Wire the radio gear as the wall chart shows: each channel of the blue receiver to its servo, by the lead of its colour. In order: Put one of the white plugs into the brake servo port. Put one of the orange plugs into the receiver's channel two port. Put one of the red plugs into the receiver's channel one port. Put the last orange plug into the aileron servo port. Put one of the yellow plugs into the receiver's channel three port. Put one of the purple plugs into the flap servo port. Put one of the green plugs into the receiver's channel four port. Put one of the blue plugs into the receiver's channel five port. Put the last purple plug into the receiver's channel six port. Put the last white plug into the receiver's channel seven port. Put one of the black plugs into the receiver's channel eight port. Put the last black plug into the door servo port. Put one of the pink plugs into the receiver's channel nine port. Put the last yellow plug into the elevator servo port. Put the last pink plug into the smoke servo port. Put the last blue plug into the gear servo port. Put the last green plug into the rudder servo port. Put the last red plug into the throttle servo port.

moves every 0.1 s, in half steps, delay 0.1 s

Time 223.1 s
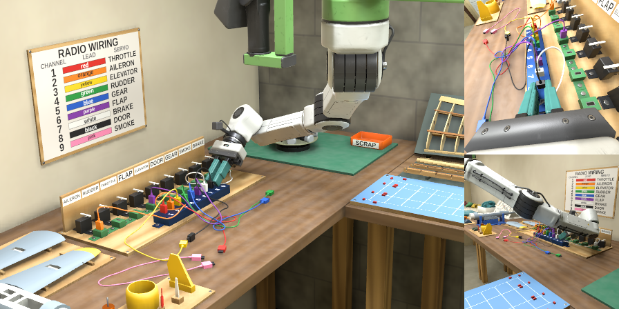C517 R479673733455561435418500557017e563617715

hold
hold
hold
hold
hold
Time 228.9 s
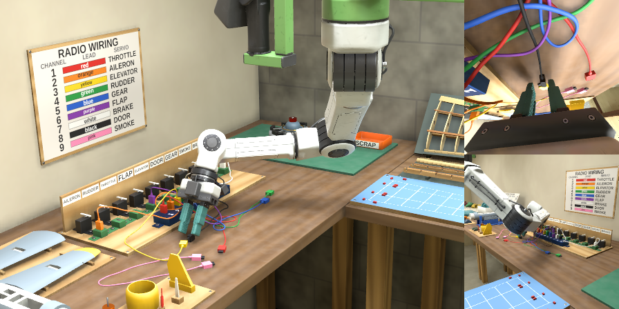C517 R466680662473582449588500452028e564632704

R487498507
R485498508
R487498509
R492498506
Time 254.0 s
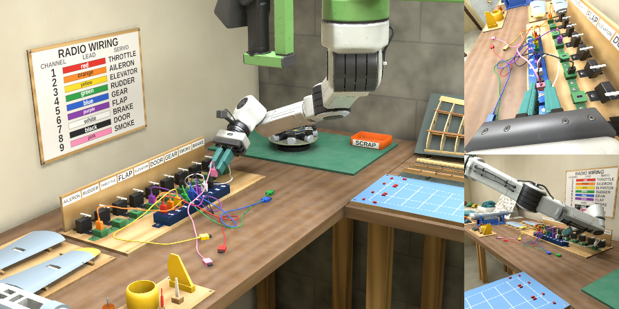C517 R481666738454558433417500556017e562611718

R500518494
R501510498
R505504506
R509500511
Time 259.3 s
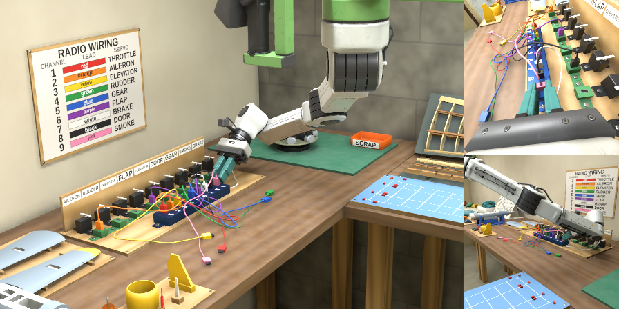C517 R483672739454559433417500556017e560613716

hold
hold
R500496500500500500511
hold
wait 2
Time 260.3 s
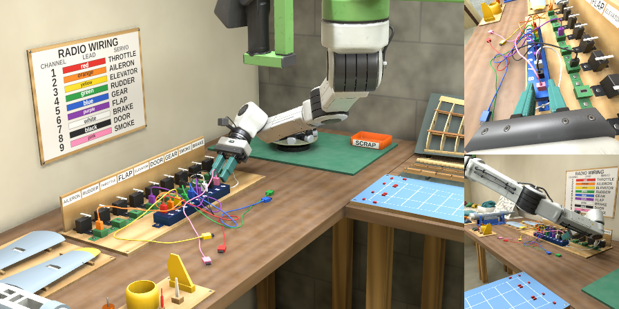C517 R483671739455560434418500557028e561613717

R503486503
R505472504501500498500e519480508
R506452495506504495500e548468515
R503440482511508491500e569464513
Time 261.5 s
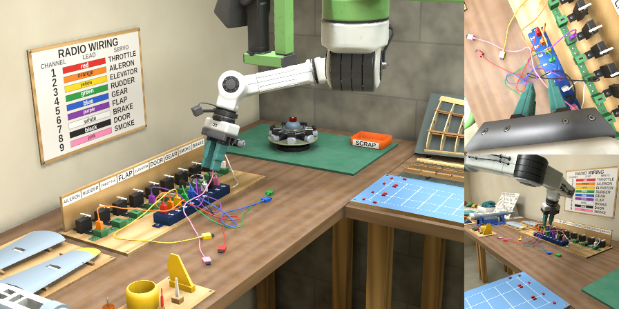C517 R479654708473593477436500577028e579587724

R482504396530526457500
R479506397526528456500
R481516398524526455500
R481528398521524458500
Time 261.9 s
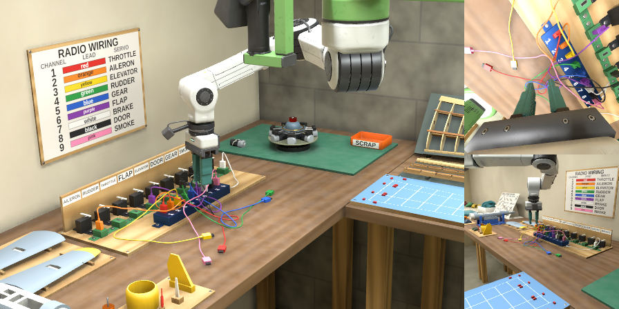C517 R474656683507600503455500589028e536569723

R484536409518520464500
R488542423511516470500
R491540443507512479500
R493530462504506489500
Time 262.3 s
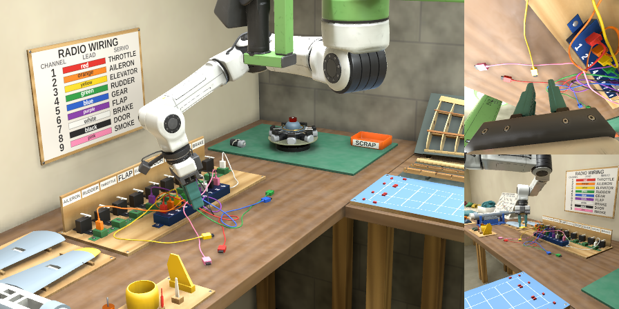C517 R472664667529595510466500594028e514574713

R496518480502502494500
hold
hold
hold
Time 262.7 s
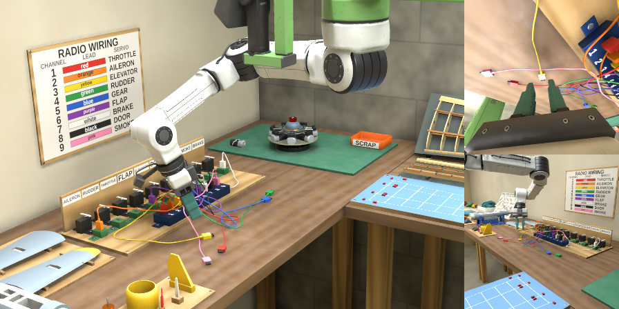C517 R471667663533594511467500595028e507579708

hold
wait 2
R510512503502500492500
R521526507507500483500
R529546509510500474500
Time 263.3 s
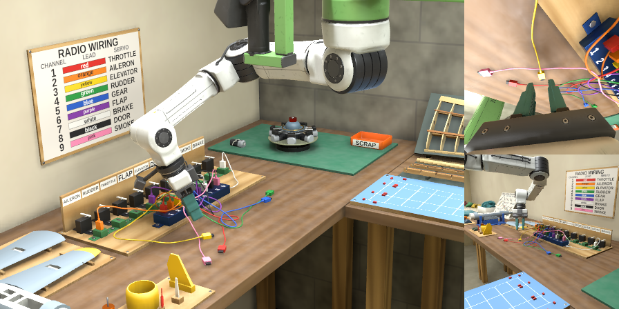C517 R473670664538591513467500595028e506580706

R532558512511498470500
R524556510508498475500
R513542504505500485500
R503522499
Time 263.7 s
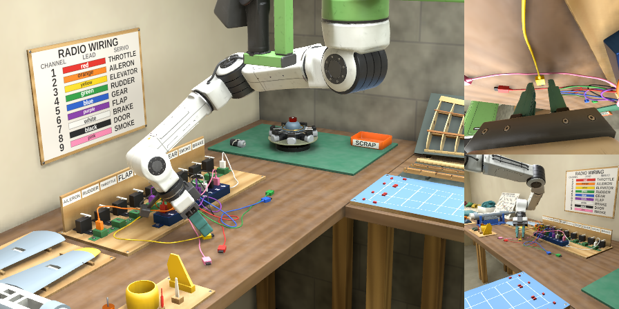C517 R478680666553583518467500594028e501588701

R494506498
R492500498
R493500496
R495500496
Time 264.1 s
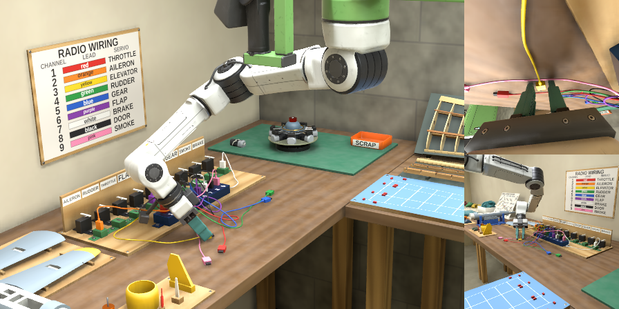C517 R477682666554582519467500594028e499590698

hold
hold
R500500500500498500472
hold
hold
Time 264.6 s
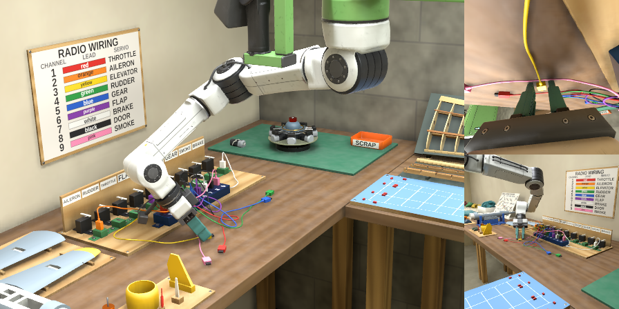C517 R476682665554582519466500594028e499590698

hold
hold
hold
hold
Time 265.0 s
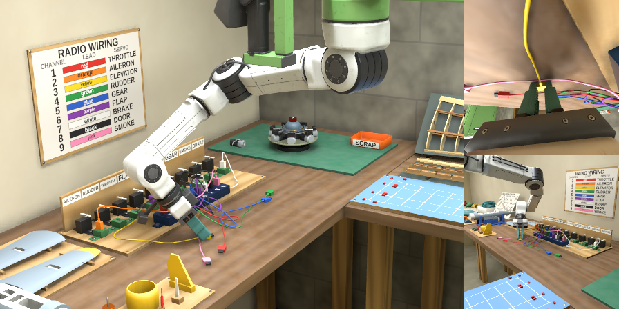C517 R476682665554582519466500594017e499590698

hold
R500490500
R500476500499500502500
R501456504498496506500
R501438511497492510500e520458529
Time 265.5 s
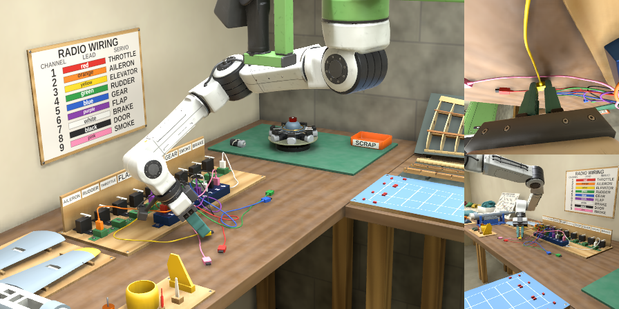C517 R476679665553583519466500594017e499589699

R498422520493484517500
R497414530487476527500
R498418541478466537500
R498428547470460543500
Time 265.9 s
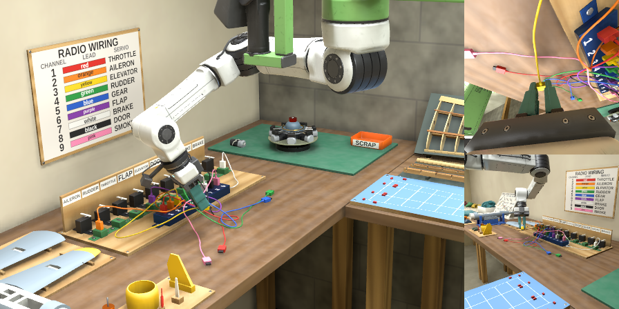C517 R476662671535592519452500588017e507575708

R490448558464458548500
R482466566458462548500
R470482577455468545500
R458492588455476543500
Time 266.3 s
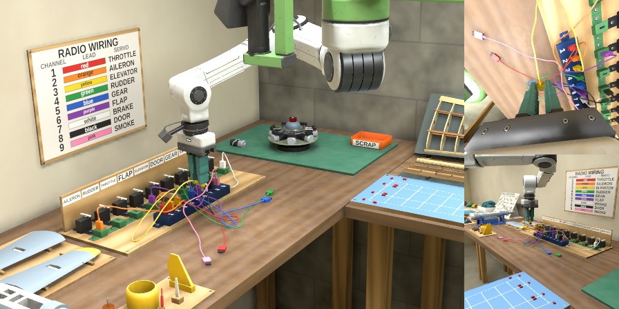C517 R473652684499600497428501569017e538568723

R446502600456484541500
R438510606455488538500
R435518601458492533500
R440522592461494530500
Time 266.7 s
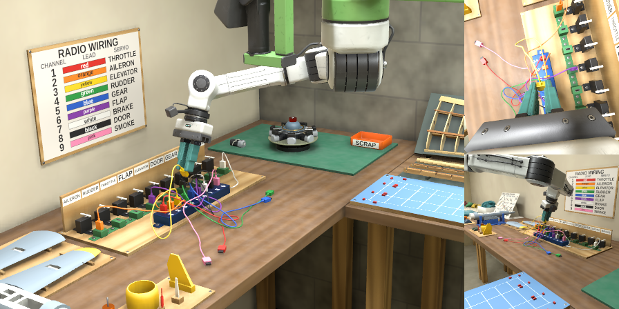C517 R461652705473589463420500560017e559587725

R449526578465496527500
R458534562466496523500
R466540548469498520500
R475544534474498517500
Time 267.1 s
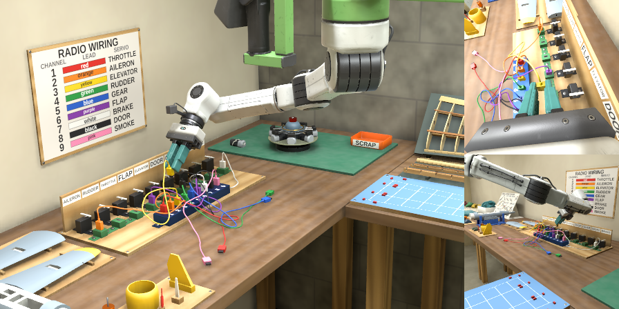C517 R451658722459569440418500557017e549604719

R481542521481498513500
R489534509489500507500
R496522501495500503500
R499510497497500501500
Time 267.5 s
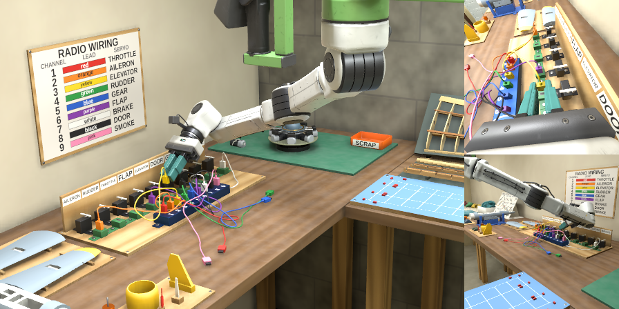C517 R448666727454558433418500557017e535611713

hold
hold
hold
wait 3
R503510499503500505500
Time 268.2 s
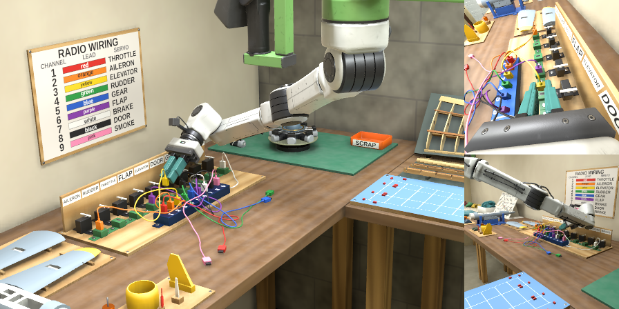C517 R448666727453557432417500556017e534612712

R505520497507500511500
R506524495509500513500
R505522497509500511500
R503516497
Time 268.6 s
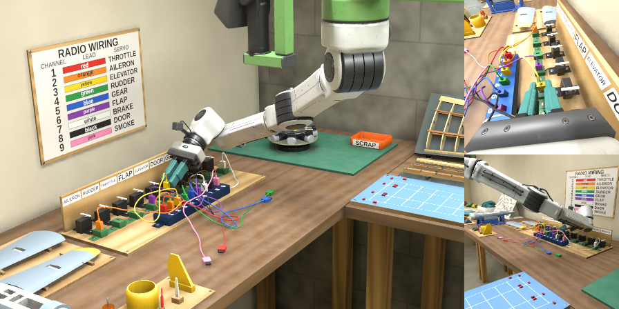C517 R448670726450557435418492556017e538615712

R503508497
R503502497499500497500
R503504497495500494500
R500506500491500487500
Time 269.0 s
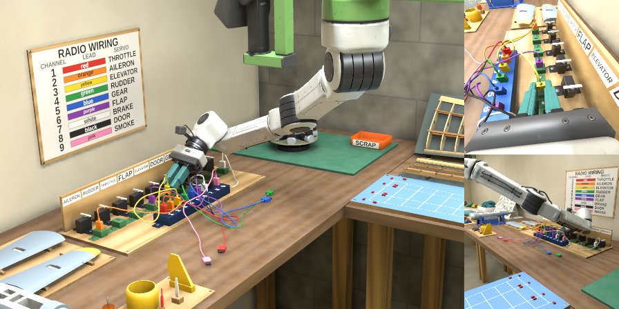C517 R449672726449557436418489556017e540616711

R497508501490500484500
R497510501493500487500
R498514499
R500516500
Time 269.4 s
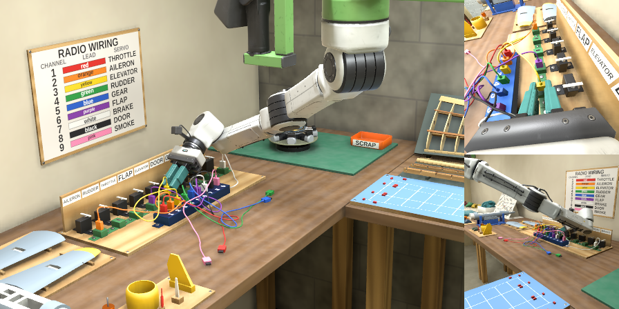C517 R449672726453556432418500557017e531614709

R501518498503500499500
hold
hold
hold
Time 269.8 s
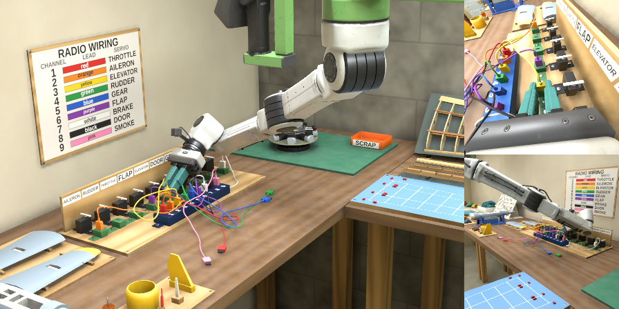C517 R449674726453556432418500557017e530615708

R500504500
R500498500
hold
hold
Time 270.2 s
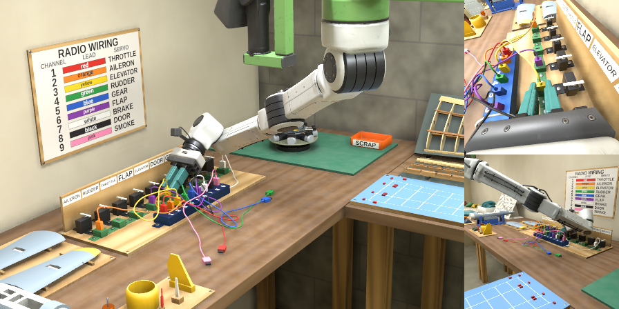C517 R449674726454557432418500557017e531615709

R500496500
hold
hold
R500496500499500502511
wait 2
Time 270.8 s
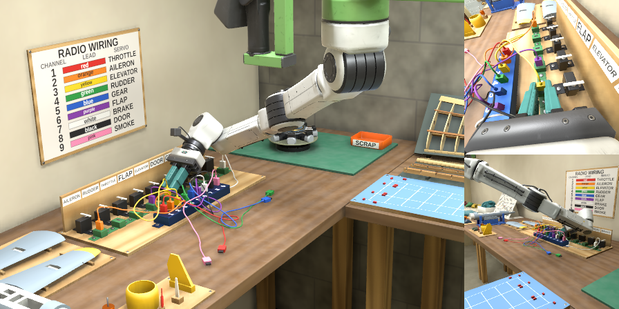C517 R449674726454557432418500557017e531615709

hold
hold
hold
R501500498
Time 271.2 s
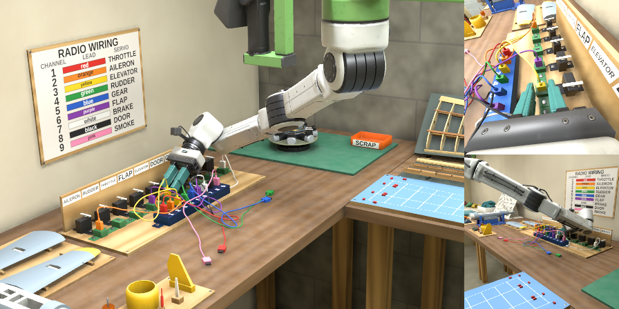C517 R448673726453557432418500557028e531615709

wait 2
R505486504501500498500
R509472505501502498500
R513458500503510497500
R513448493508516494500
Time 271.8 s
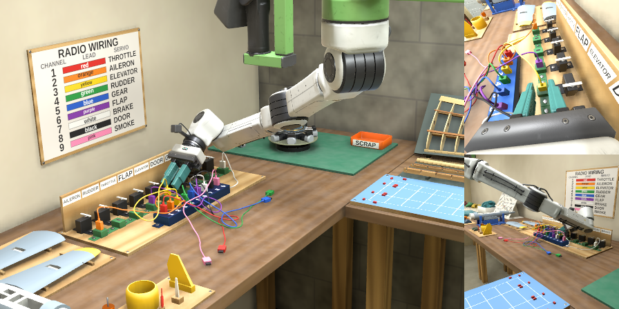C517 R449671726453557433418500557028e535614711

R514444488511520493500e597494524
R514452475511526491500
R515456465512530489500
R518460455513534485500
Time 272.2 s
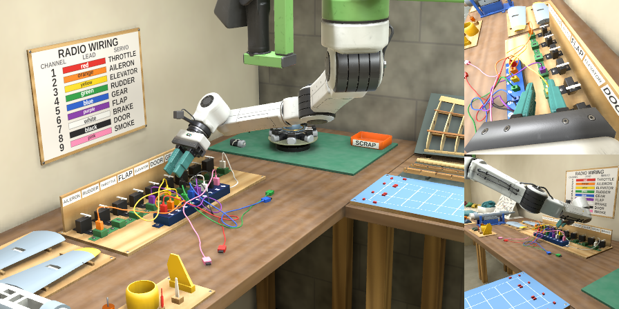C517 R452660723447565445428500569028e555612717

R517472445512540481500
R518482434512544481500
R519488433511544478500
R518494436507542477500
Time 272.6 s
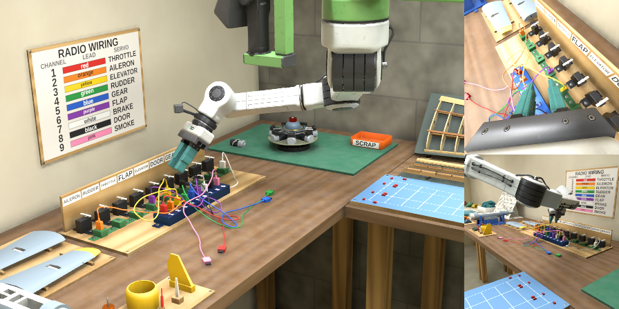C517 R456654712444577469451500587028e571603721

R517500438505542476500e475434520
R517502438505544476500e459452512
R517500438504546474500e441458509
R518500436501550471500
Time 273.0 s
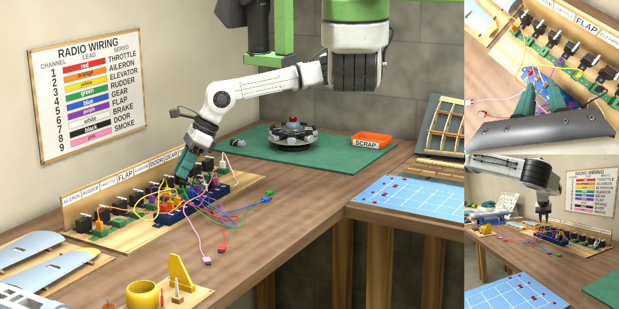C517 R460654697453588493485500599028e563586725

R519502431498558466500
R521502425496562465500
R523502419492562464500
R524502417486564464500
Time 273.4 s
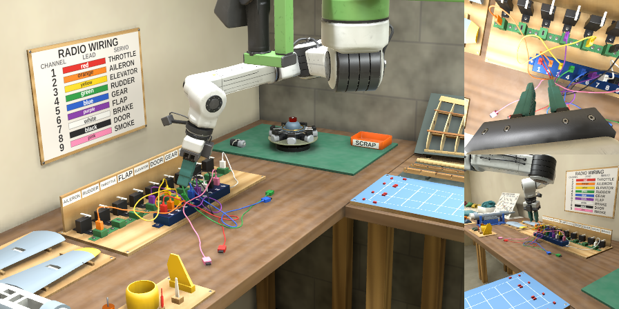C517 R464654681476597507528500596028e543584724

R524504417483564467500
R524504417480562469500
R525506413475560471500
R523512411474560475500
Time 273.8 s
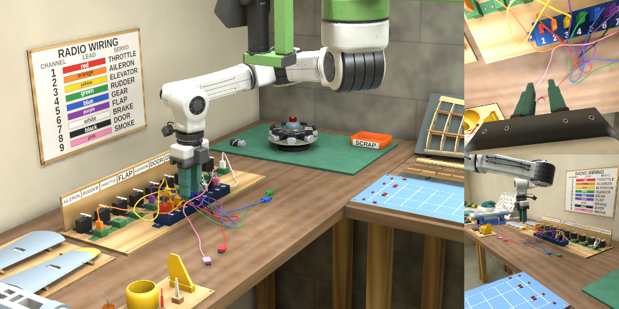C517 R469655663501600498569500573028e530591718

R525522412473558479500
R524532415474554483500
R521540427476546488500
R517542438481534494500
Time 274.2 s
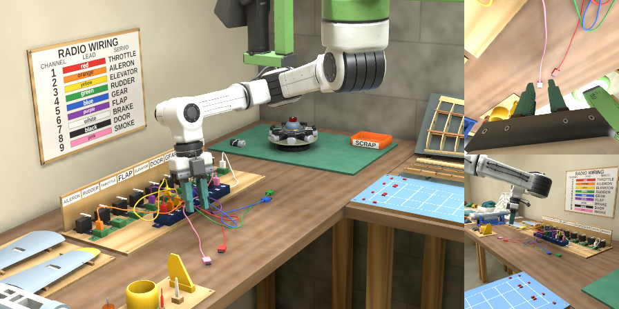C517 R474659647510597479591500542028e529601715

R511534457486522498500
R508522475492512498500
R503510490
hold
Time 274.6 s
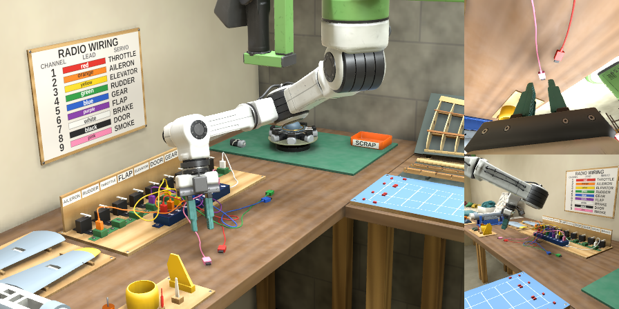C517 R477667637509594467597500524028e533611712

R500500500
hold
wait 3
R502512492490498499500
R505528485480496496500
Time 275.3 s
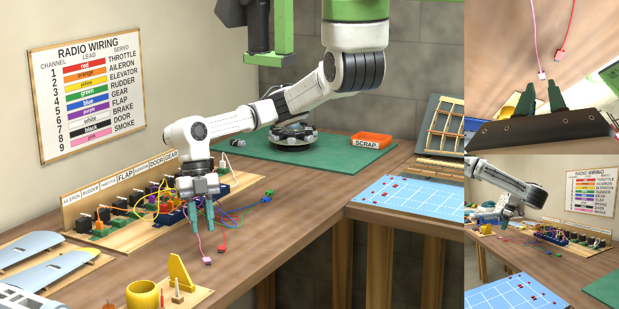C517 R477667636509594466597500525028e533612711

R506546481473494492500
R507554477469494491500
R505548485475496494500e523552474
R502536492486498498500e515536479
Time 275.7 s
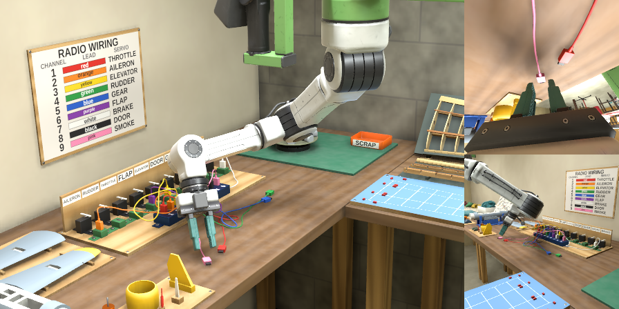C517 R478678632516584448596500528028e538621707

R501524496
R502514501
R501506503500500500500
R500500500
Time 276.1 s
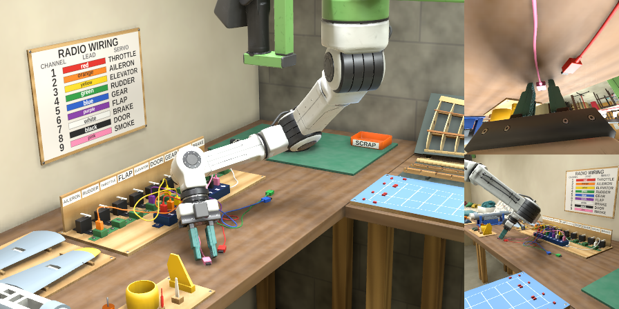C517 R478682632516582445596500529028e540626705

hold
R500498500500500500472
R500500500
hold
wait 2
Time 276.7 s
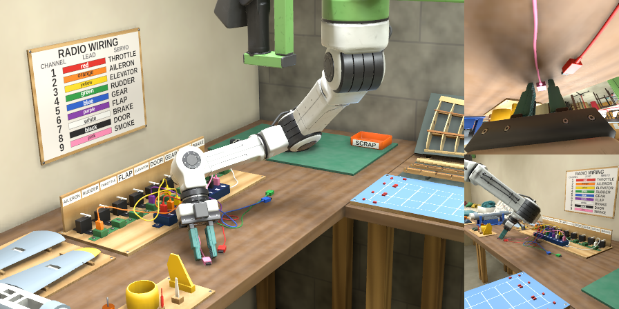C517 R478682631517582445596500529023e540626704

hold
hold
hold
R500488500
R500476500
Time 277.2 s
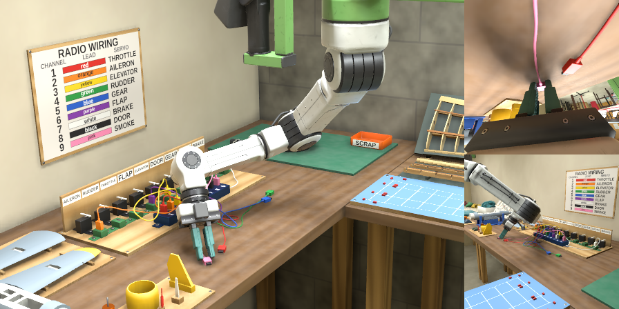C517 R478682631517582445596500529017e540626704

R502460507504504501500
R505444516508510502500
R509428532514518502500
R512420548518524501500
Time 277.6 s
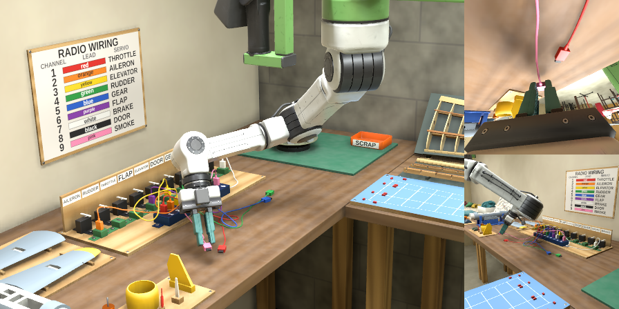C517 R479672634512584448597500524017e541622708

R518428570522530503500e543444543
R522440591527532502500e557444541
R528458607527530500500
R530472618527528500500
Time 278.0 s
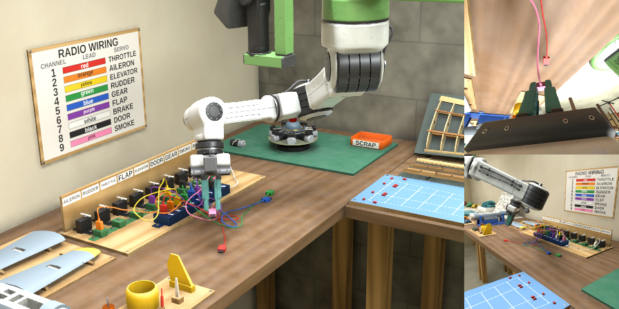C517 R484657654499594465600500499017e554607719

R532482625526526498500
R531486629524524497500
R531488629525524495500
R534488628525524493500
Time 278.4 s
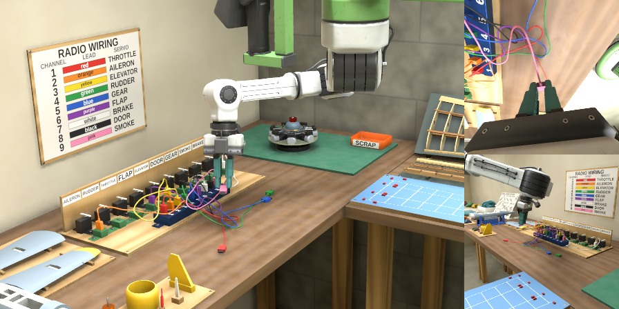C517 R490654679496598481598500482017e566598723

R531488629525524493500e546456506
R529488628525524493500e539462504
R522490626526524489500
R510494624531522487500
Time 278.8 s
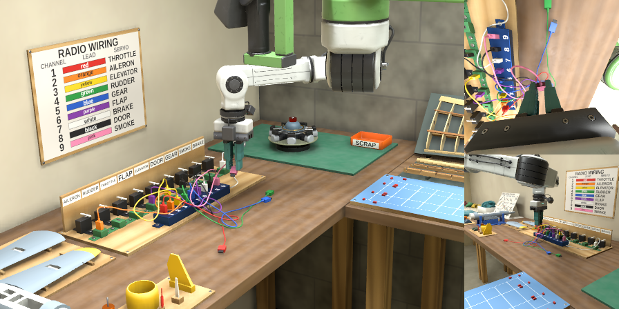C517 R497651706500600500593500464017e577588724

R492498621536518484500
R476502618539516481500
R458508615543512478500
R447512611546510474500
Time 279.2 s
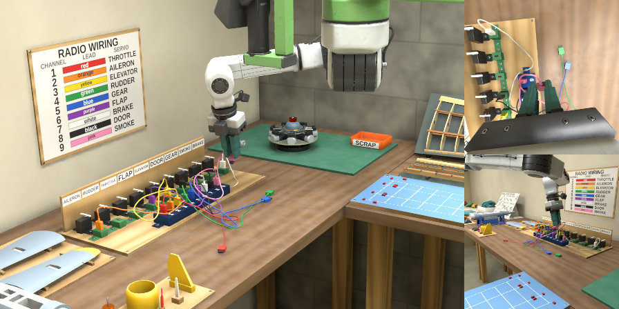C517 R493652736517594529587499451017e563578727

R444516608548508473500
R445520602548508473500
R452530588544506474500
R460540569539504476500
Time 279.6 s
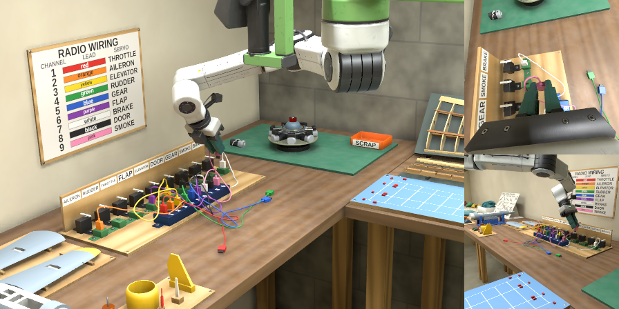C517 R483655756535577553583499445017e542577724

R473544548533502481500
R481542528526500485500
R490534514514498490500
R495524503506498495500
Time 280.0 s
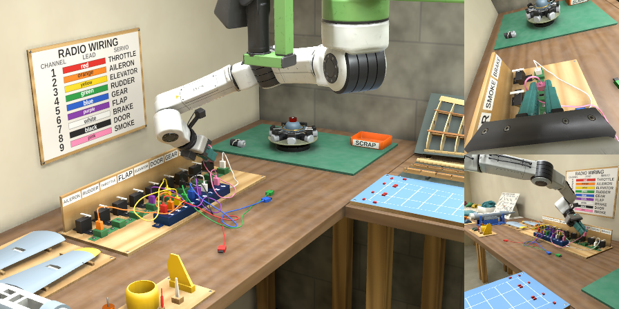C517 R478664766546559566582500443017e522586716

R498512499
hold
hold
hold
hold
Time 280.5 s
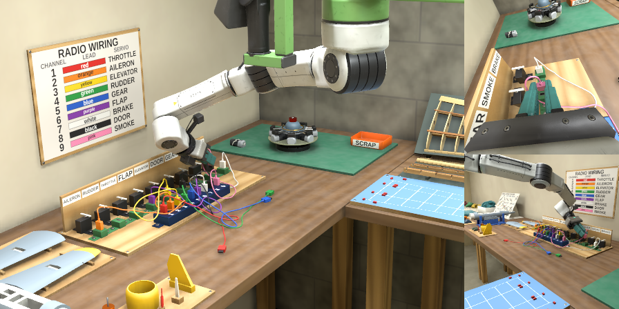C517 R478666766546558567583500444017e520588714

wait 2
R497510501497500495500
R495522503493500489500
R495526503491500487500
R497520503493500489500
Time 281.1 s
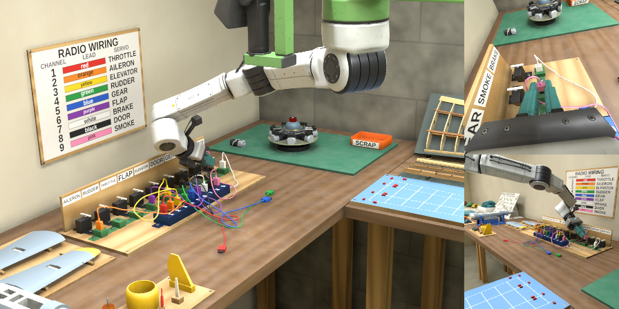C517 R477669766549557566582495443017e517591712

R497514501
R495508503501498498500
R497506503503498503500
R497506501504500508500
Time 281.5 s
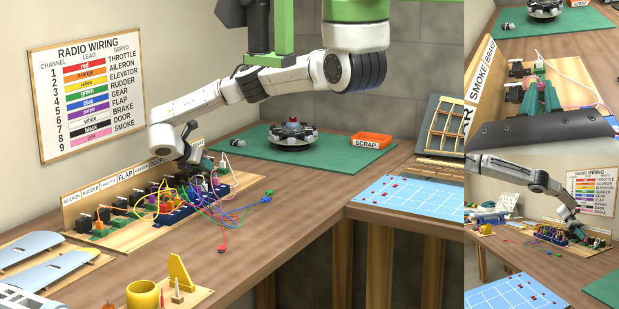C517 R476672767552557564582489444017e513594708

R503506499507500513500
R505508497510500516500
R504512499
R503514499501500504500
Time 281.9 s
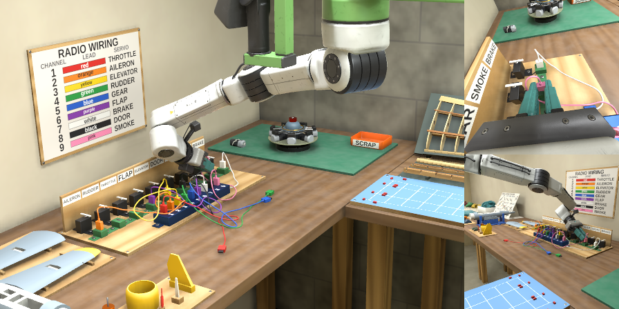C517 R476672767547556568582500443017e516594711

R503516499
R502518501
R502514501
hold
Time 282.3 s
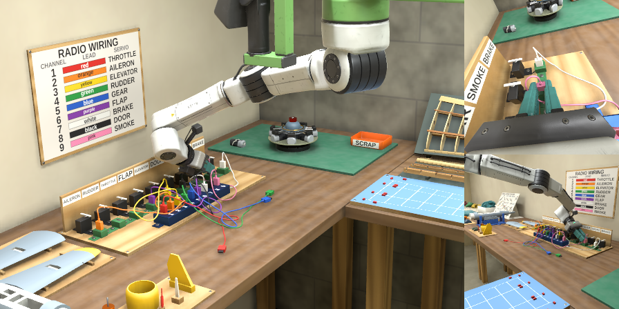C517 R477674767547556568582500443017e516594710

hold
R502504501
R502498501
R502496501
hold
